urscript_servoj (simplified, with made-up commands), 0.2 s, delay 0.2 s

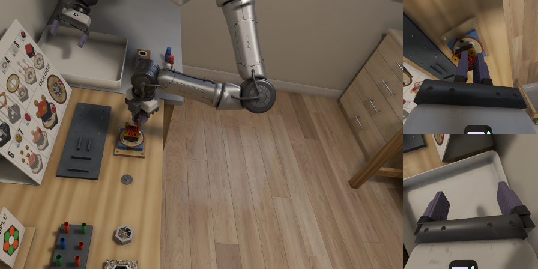R joints -62 -5 12 136 38 -33 124, 145 -257 927, 72 12 -68, 33 -92 19, 94. L joints 19 45 -63 125 36 -92 62, 289 185 908, 0 0 -100, 9 100 0, 14. Torso joints 586. Base. Camera 930 567 1657, -68 -18 -71, -47 85 23
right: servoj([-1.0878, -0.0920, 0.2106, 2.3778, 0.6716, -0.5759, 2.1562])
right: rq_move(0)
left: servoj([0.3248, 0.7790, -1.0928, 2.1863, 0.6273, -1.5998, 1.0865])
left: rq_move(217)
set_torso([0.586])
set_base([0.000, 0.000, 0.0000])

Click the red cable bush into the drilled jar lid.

right: servoj([-1.0872, -0.0925, 0.2093, 2.3774, 0.6714, -0.5760, 2.1560])
left: servoj([0.1526, 0.6136, -0.9958, 2.1145, 0.4538, -1.6535, 1.6236])
left: rq_move(254)
set_base([0.000, 0.000, -0.0001])
